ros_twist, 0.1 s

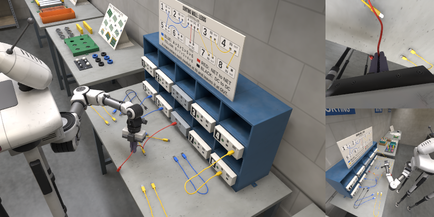R 544 -35 109, -16 -14 -98, 64 -77 0, 3. Base. Camera 175 -976 1173, 39 68 -62, 87 -50 0

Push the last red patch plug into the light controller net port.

twist: {linear: {x: 0.059, y: 0.001, z: -0.103}, angular: {x: 0.00, y: 0.03, z: 0.60}}
gripper: {position: 0.000}
cmd_vel: {linear: {x: 0.000, y: 0.000}, angular: {z: 0.00}}
